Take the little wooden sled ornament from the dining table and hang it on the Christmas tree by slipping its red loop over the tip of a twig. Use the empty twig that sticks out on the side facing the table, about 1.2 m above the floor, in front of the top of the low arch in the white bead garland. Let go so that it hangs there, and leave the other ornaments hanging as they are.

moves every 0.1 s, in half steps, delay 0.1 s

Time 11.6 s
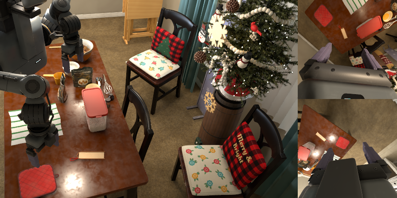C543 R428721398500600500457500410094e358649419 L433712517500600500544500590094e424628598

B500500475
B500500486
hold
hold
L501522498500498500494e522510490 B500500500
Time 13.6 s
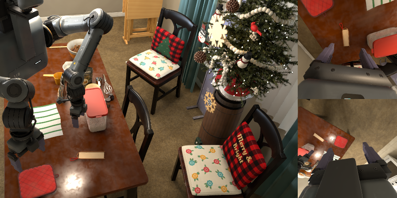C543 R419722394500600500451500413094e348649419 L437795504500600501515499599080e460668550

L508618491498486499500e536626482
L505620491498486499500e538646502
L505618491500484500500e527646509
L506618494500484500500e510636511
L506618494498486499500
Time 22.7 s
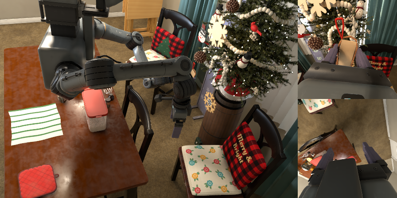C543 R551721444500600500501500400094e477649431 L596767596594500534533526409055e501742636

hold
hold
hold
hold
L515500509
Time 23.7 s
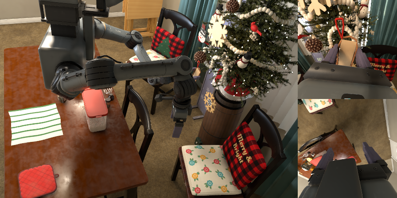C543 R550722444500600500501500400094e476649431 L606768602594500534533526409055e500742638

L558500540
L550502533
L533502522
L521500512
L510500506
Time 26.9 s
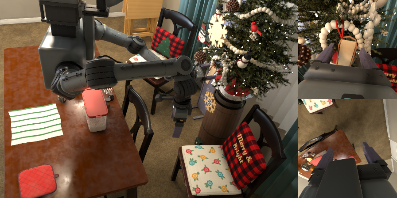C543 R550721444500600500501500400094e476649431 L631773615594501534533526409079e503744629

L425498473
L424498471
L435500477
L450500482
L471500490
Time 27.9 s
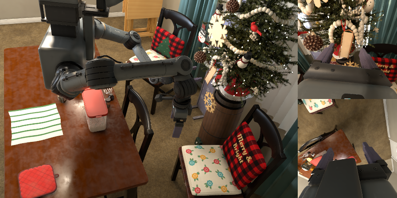C543 R550721444500600500501500400094e476649431 L608773607594501534533526409079e497744640

L501498498
hold
hold
hold
hold
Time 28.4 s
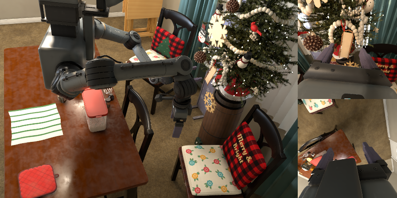C543 R550721444500600500501500400094e476649431 L608773607594500534533526409079e497744640

hold
hold
hold
hold
hold
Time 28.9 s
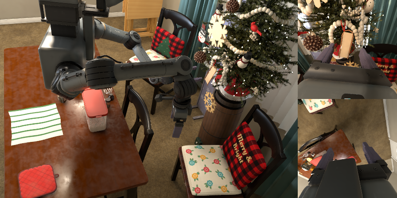C543 R550721444500600500501500400094e476649431 L608773607594500534533526409079e497744640

hold
hold
hold
hold
hold
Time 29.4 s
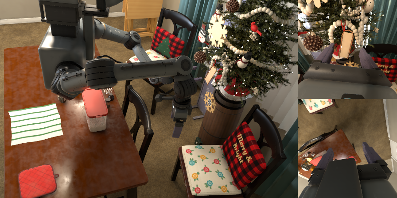C543 R550721444500600500501500400094e476649431 L608773607594500534533526409079e497744640

done
